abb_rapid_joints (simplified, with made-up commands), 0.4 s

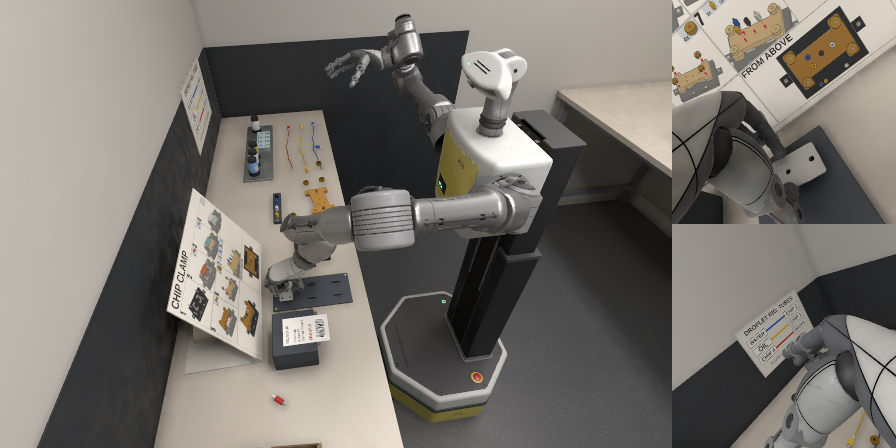R joints 0 85 67 139 -102 97 -61, 395 -379 436, 80 41 -44, 47 -88 6, 104, tips 9 -10 133, 25 112 135, 7 113 135, -11 113 131. L joints 106 46 -120 101 -123 43 -82, 642 134 22, 1 0 -100, -100 1 -1, 17, tips 16 -26 122, 18 -72 124, 7 -47 74, -11 -44 66. Torso joints 727. Base. Camera 571 818 891, -9 -73 -67, -99 14 -2
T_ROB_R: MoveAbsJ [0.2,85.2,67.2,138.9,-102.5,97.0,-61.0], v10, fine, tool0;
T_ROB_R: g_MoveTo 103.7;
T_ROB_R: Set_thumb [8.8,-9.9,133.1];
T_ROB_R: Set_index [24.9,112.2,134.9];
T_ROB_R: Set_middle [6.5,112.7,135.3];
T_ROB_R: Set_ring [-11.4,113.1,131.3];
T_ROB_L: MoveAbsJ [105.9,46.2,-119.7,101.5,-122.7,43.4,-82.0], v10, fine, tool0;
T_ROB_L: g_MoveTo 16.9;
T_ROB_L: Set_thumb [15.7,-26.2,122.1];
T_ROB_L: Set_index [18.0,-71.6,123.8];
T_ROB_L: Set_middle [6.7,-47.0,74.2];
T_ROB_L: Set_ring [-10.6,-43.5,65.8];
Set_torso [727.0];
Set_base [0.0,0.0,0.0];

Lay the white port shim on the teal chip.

T_ROB_R: MoveAbsJ [0.2,85.1,67.3,138.9,-102.5,97.0,-61.1], v10, fine, tool0;
T_ROB_L: MoveAbsJ [109.2,47.2,-118.2,104.4,-121.2,45.5,-81.4], v100, fine, tool0;
T_ROB_L: g_MoveTo 2.4;
T_ROB_L: Set_thumb [15.5,-30.4,121.3];
T_ROB_L: Set_index [18.7,-67.3,122.5];
T_ROB_L: Set_middle [6.7,-47.0,70.2];
T_ROB_L: Set_ring [-10.6,-44.5,62.8];
Set_base [0.1,0.1,0.0];
